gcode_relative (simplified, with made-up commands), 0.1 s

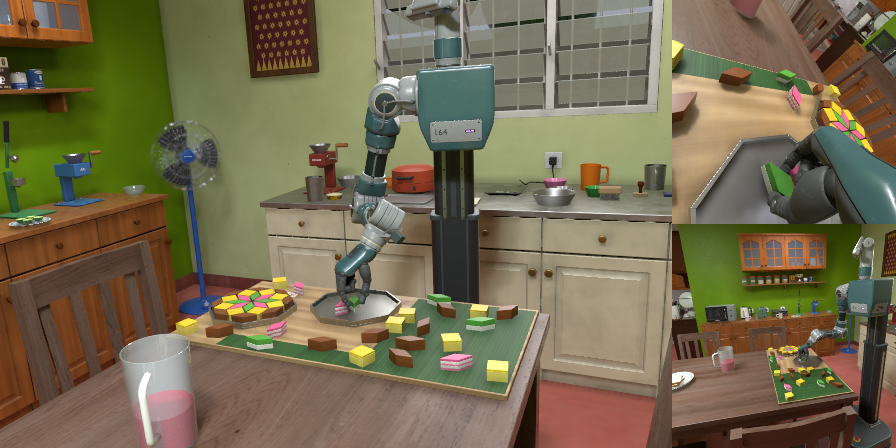R 377 -219 801, -1 0 -100, 56 -83 -1, 11, tips 15 28 124, 15 65 125, 6 44 72, -9 40 64, -21 39 57. Base. Camera 1658 109 1302, -94 -27 -22, -26 96 -6

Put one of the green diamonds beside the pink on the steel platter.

G91 G1 X-0.2 Y0.1 Z-2.1 A0.0 B0.0 C0.0 S7.2
